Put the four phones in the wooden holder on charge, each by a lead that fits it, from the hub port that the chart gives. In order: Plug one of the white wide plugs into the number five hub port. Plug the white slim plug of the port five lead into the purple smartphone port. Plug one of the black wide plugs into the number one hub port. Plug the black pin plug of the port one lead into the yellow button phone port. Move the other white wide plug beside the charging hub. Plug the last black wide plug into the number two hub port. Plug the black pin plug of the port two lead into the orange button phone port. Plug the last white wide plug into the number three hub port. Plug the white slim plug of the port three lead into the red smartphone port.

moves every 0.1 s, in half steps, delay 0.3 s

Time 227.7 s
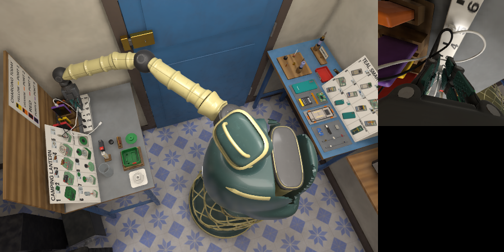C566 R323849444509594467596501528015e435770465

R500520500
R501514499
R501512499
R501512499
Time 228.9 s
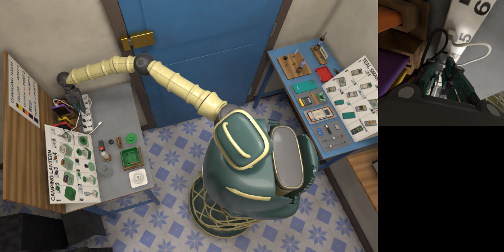C566 R323859444509594467596501528015e434776464

R500508497
R501512499
R501518499
R501522499
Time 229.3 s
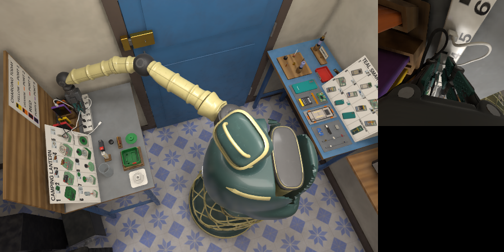C566 R323859444509594467596500528015e434776463

R501524499
R501522499
R501516499
R501510499
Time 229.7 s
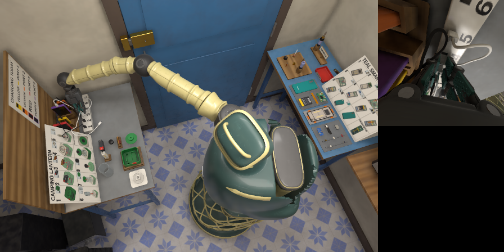C566 R323860444509594466596501528015e434777463

R501502499
R501496499
R501492499
hold
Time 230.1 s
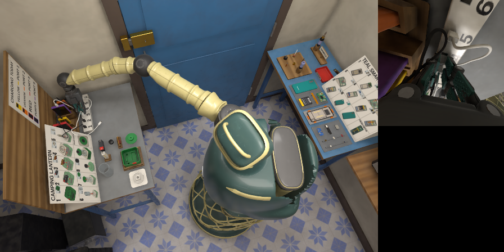C566 R323861444509594467596501528015e433777463

hold
hold
R500492500497500500514
R500492500497500500512
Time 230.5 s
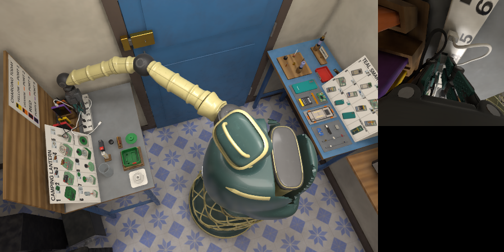C566 R323860444509594468596500528015e434776464

hold
hold
hold
R501500499501500499497
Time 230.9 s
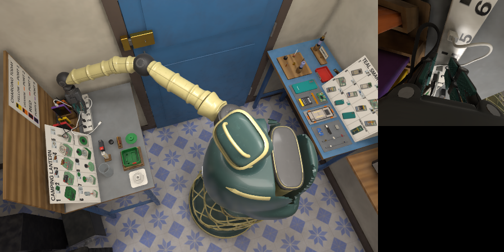C566 R322859444509594467596501528029e434776464

hold
hold
hold
hold
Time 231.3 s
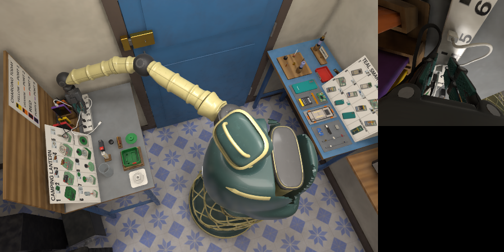C566 R323860444510594467596500528026e434776463

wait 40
R501492499
R501476499
R501456499503502500500
R503432500504504498500
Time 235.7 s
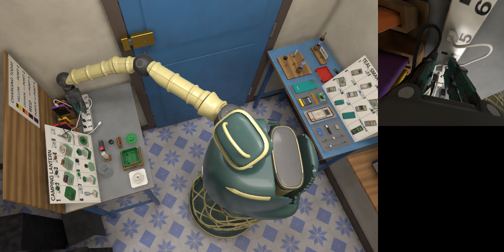C566 R323860444510594467596500528026e434776463

R507412496506506497500
R512396490508510494500
R525402480515516490500
R543426466522524482500
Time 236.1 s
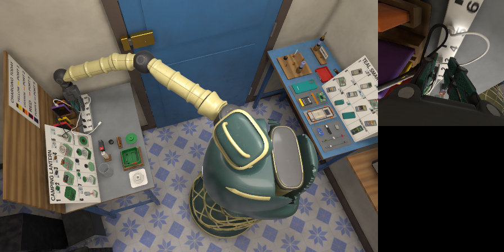C566 R323846444510595469597498525026e436768465

R557466452526528478516
R561518450526530475500
R560560455523530475500
R554586463519526477500
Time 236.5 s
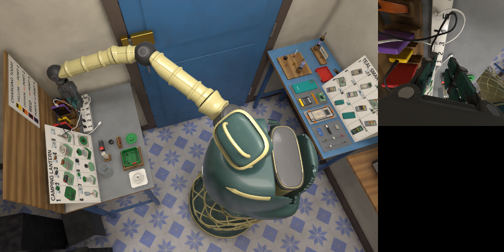C566 R330831439514597479599488511026e439757465

R546592475515522478500
R536588485511518483500
R525574494508512486500
R517554502505508491500
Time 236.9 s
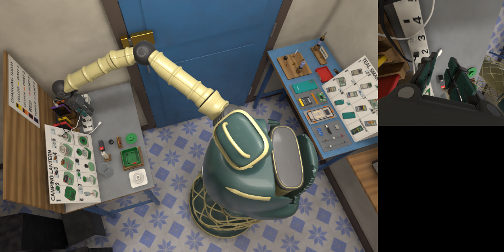C566 R342844431527596491595472488036e438753463

R510536504504506496500
R507518504
R503508503
R500502500
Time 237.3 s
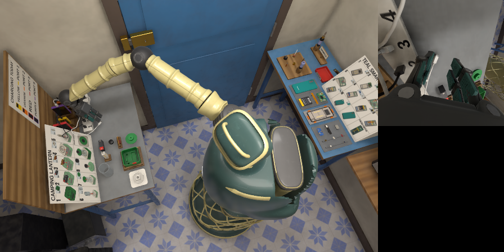C566 R347859430535593493591464477042e435759460

hold
hold
hold
R501500499507502501481
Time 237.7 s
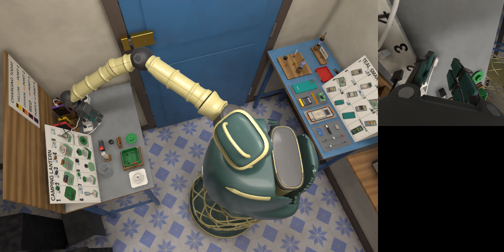C566 R347861431535593494590464477042e434760460

R503500500514502505500
R503500500523502508500
R504498496530504509500
R503498494533504509500
R503498494534504510500
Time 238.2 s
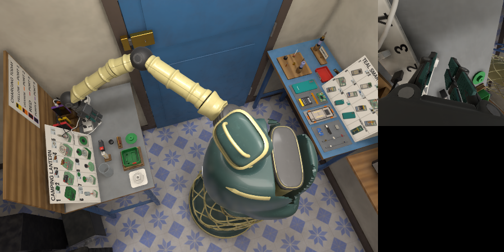C566 R347861431534594498591467474024e434758459

R503500494536504509500
R504500496536504509500
R503502494536504509500
R504504493537504508500
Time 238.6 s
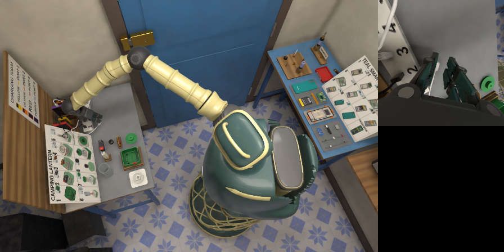C566 R348861430527594519592480465023e433750453

R503504491538504506500
R503506491537504508500
R503510491536504506500
R503514494533504503500
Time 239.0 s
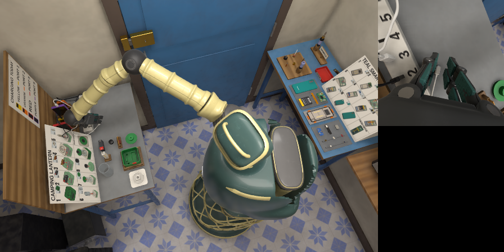C566 R349862429522588542591496459023e428745442

R501518496520502502500
R501520499510500501500
R503514503
R500508500
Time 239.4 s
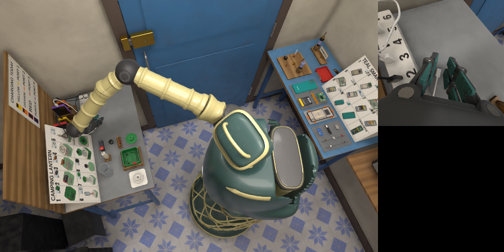C566 R350864428521575563590511457023e423744428

hold
hold
hold
hold
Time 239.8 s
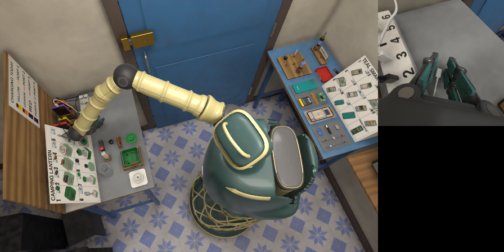C566 R350868428520572566589514457023e421747425

R501502499
R501504499500500500477
hold
hold
hold
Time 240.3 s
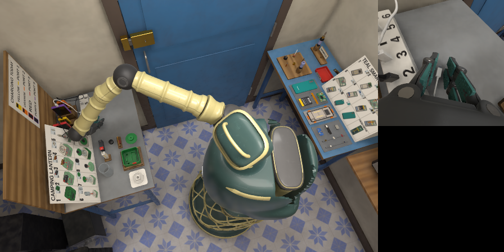C566 R349868428520573566590513458023e421747425

hold
hold
R503482503496500502500
R506460506493498502500e522470532
R507432507487494505500
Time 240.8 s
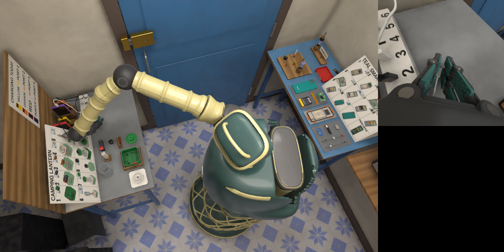C566 R350868428520573566590513458011e421747425

R507416507483490506500
R500398503473484508500
R496392499466478509500
R486396495458476510500
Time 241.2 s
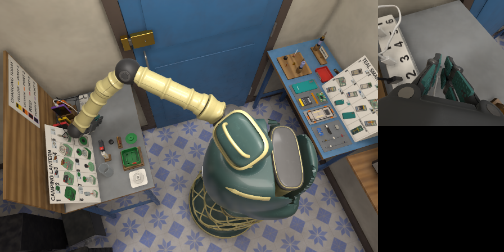C566 R351861429518576563590513459011e425741431

R479408491452474510500
R471422487448470508500
R467434482445470506500
R461444480445470503500
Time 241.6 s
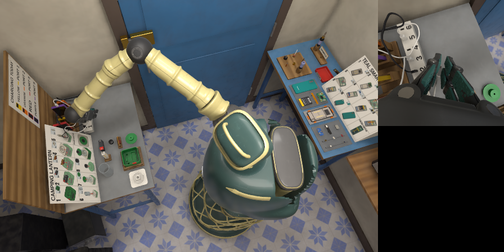C566 R349838428504590544595511470011e440727448

R456452477445468500500
R451464476445468497500
R447472474445470494500
R443480473446470493500
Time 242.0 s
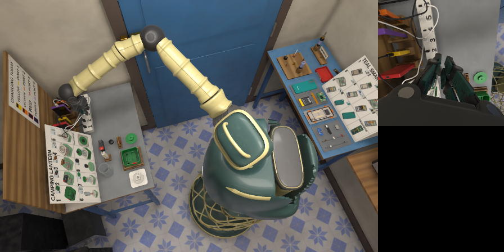C566 R341822424494600502599506491011e451734469

R440488470447470491500
R444496474454474490500
R451502479463480490500
R466504484474486492500
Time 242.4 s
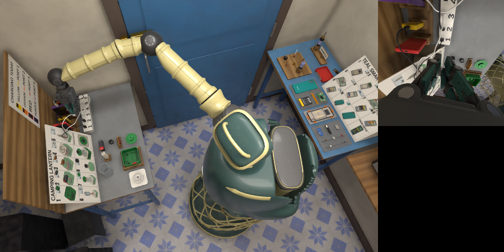C566 R332816420501594467599502510011e446746469

R479506491484490496500
R489504495493496499500
R494502494496498499500e490522490
Re496520499
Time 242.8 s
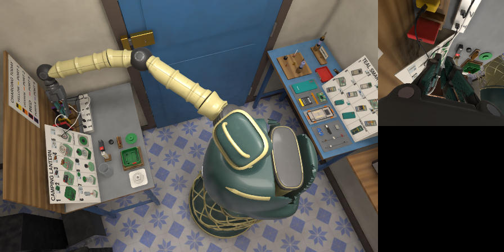C566 R321815416515581443597500526011e431762456

R499502499
hold
hold
B501500500
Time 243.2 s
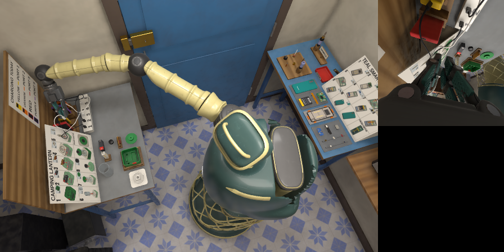C566 R320816415517579441596500528011e430765455

R501500499 B509500500
B522500500
B532500499
B534500498
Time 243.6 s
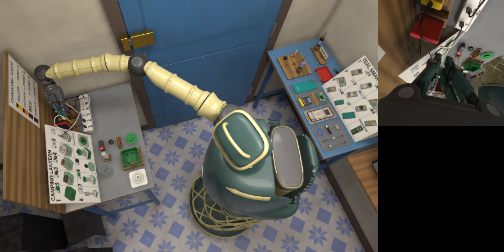C566 R319815415517579441596501528011e428765455

B526500499
B513500499
hold
hold
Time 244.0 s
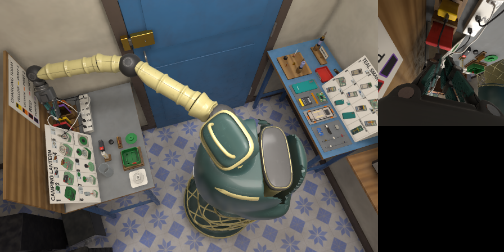C566 R307817415517579441596500528011e418765455

hold
hold
hold
hold
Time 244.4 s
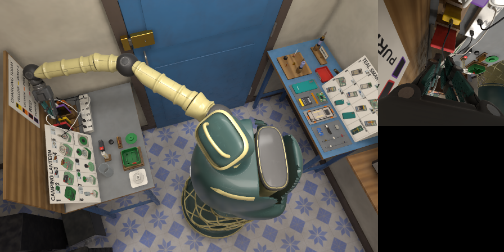C566 R305815416516579441596501528011e415765456

hold
hold
hold
hold
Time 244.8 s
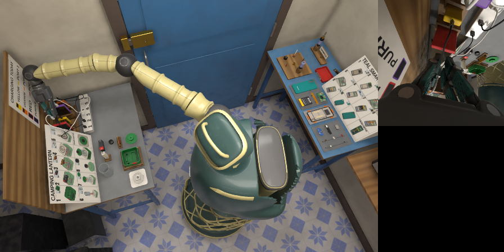C566 R305816416517579441596500528011e415765455

hold
R497512497
R494530497
R490540499
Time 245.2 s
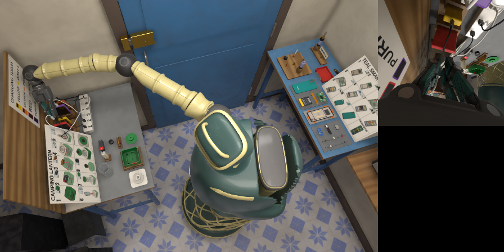C566 R304816415517579441596500528011e415765455

R490536499
R494534497
R497532497
R499524499
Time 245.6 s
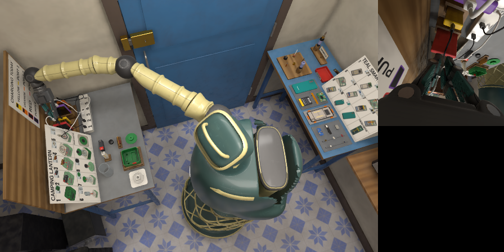C566 R303822416517579441596500528011e413769453

R500514500
R504506501
R510502501
R511500503
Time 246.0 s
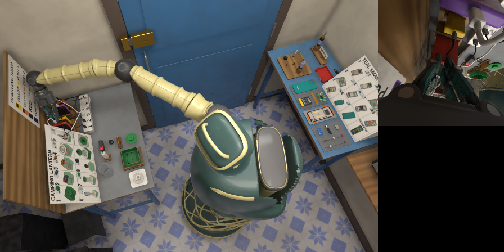C566 R302828415517579441596500528011e412772453

R510498501
R506498500
R501502499
R500506497
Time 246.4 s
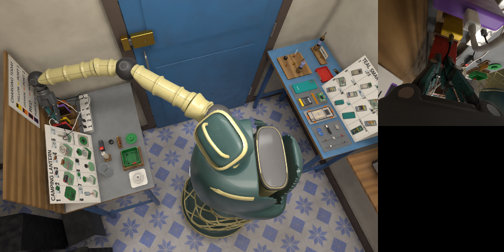C566 R304829416517579441596500528011e414772455

R500508497
R501508499
R501510499
hold
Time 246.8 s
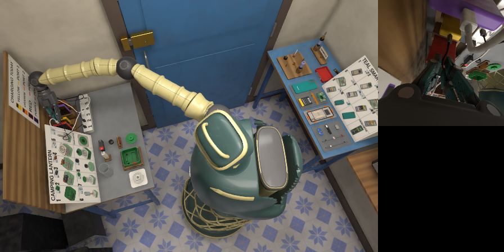C566 R304830416517579441596500528011e414772455

R500510500
hold
hold
R501498499
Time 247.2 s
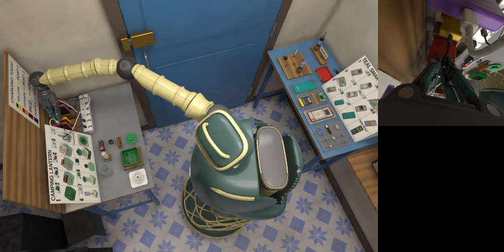C566 R304830416516579440596501528011e414772456

R500486500
R500484500
R501490501
R501500501
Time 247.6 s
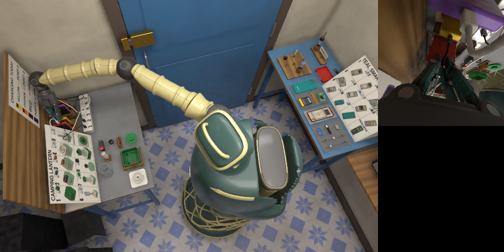C566 R304830416517579441596500528011e414772455

R500506500
R499512499
R500512497
R501510499
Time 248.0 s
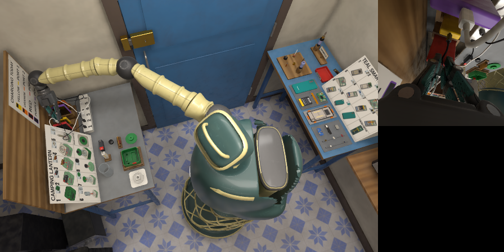C566 R304829416517579441596500528011e414772455

R501510499
R500510500
hold
hold
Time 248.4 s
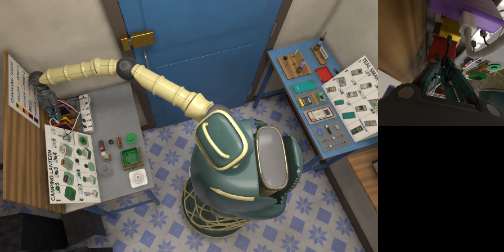C566 R304830416516579441596501528011e414772455

R501510499
R501508499
R501498499
R501486499
R503484494
R503490491
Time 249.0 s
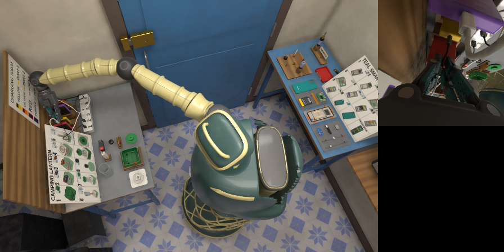C566 R304830416517579440596501528011e414773455

R501500493
R500508497
R501512499
R501512499
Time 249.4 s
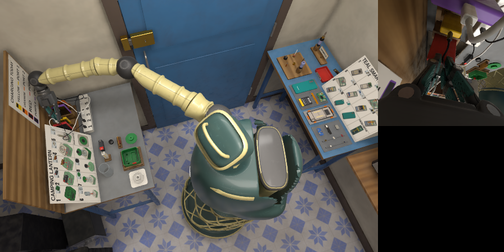C566 R304828415517579441596500528011e414771456

R501510499
R501510499
hold
R500508500
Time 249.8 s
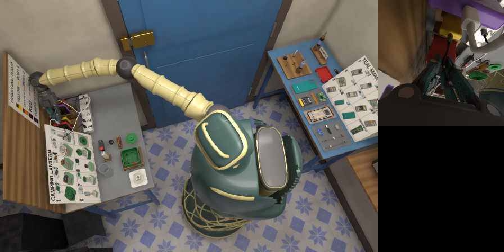C566 R304830415517579441596501528011e414772456

hold
hold
R500512497
R500516497
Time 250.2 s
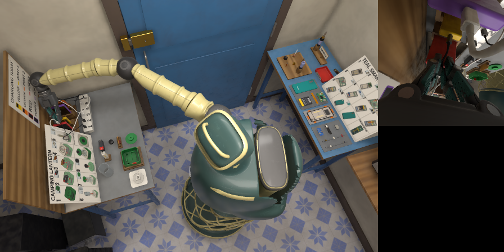C566 R304830415517579441596501528011e414772456

R500520500
R500520500
R500516500
hold
R499510499
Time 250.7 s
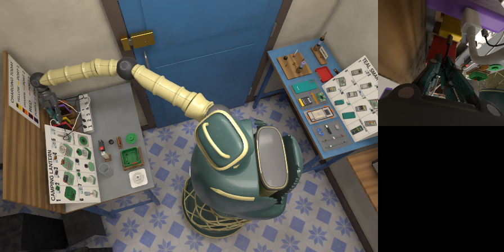C566 R304831415517579440596501528011e414773456

R499504499
R500502497
hold
hold
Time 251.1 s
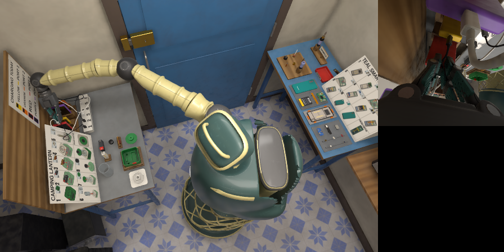C566 R304831415517578440596501528011e414773455

hold
R500496500
R500490500
R501488499
hold
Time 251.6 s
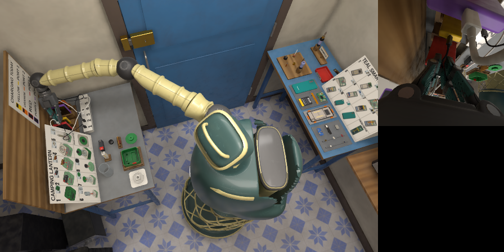C566 R304831415517579441596500528011e414773456

hold
hold
R499504499
R500508497500500500514
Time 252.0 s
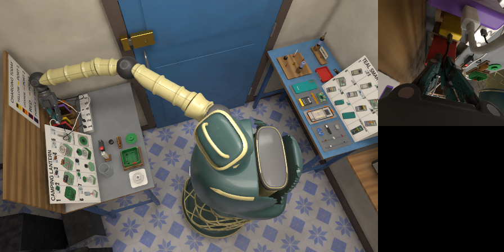C566 R304830415517579441596500528011e414772456

R501506499500500500512
hold
hold
R501498499
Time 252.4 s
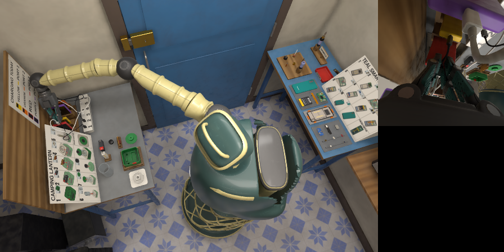C566 R304831415517579441596500528015e414772456

R500482500
R500462503
R500436506501500501500
R500416508504500501500
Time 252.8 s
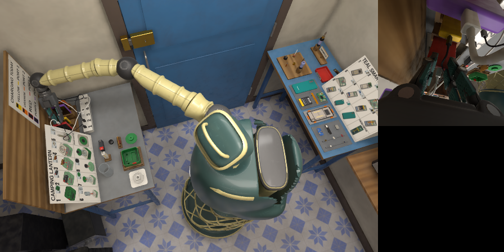C566 R304831415517579441596500528024e414773456

R502396516509500503500
R506390522511500503537
R512406536516500504500
R518432545520500505500
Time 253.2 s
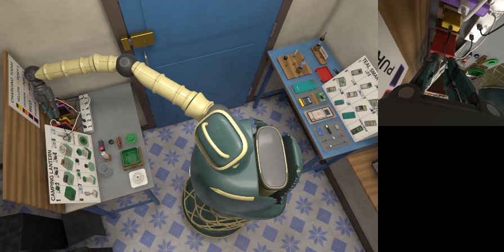C566 R304817417516580443596501528023e415767456

R519458543
R516472532
R509486517
R504490507503498500500
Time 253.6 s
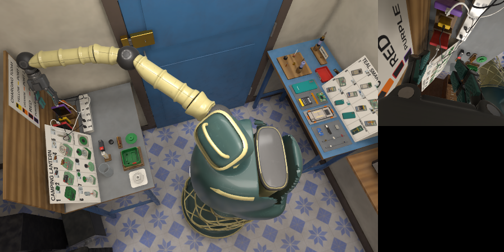C566 R308798427512587453596501527060e420753459

hold
R501494499500500500500
hold
hold
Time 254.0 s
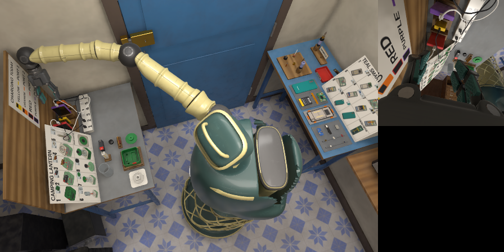C566 R309796429513588454596501528060e421752460

hold
hold
hold
hold
